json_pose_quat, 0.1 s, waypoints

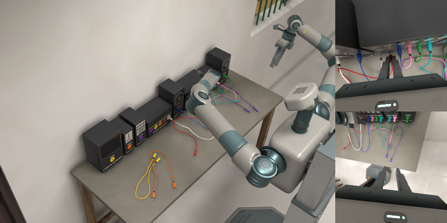R 441 -475 313, 10 25 -96, 0 -97 -25, 35. L 715 -145 60, 34 0 -94, 0 -100 0, 11. Base. Camera -281 1228 1580, 48 -54 -69, -73 -68 2
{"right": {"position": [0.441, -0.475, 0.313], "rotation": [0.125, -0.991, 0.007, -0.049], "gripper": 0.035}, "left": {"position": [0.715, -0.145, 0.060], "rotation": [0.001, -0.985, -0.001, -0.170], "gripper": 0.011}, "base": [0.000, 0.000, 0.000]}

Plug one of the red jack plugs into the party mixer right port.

{"right": {"rotation": [0.122, -0.991, 0.006, -0.051], "gripper": 0.034}, "left": {"position": [0.722, -0.144, 0.059], "rotation": [0.001, -0.985, -0.004, -0.173], "gripper": 0.000}}
